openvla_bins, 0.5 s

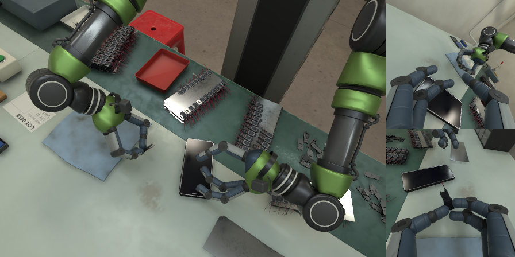R -119 55 629, 56 77 30, -46 60 -66, 2, tips 0 -11 129, 12 11 131, -12 4 129. L 23 91 567, -97 3 23, -6 -99 -9, 29, tips 0 30 146, 12 -33 147, -12 0 141. Camera 621, 9 -54 -84

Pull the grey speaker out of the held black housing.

130 125 131 83 130 101 0 128 128 128 128 128 128 128 128 128 128 128 128 128 128 128 59 128 128 128 128 128 128 128 128 128
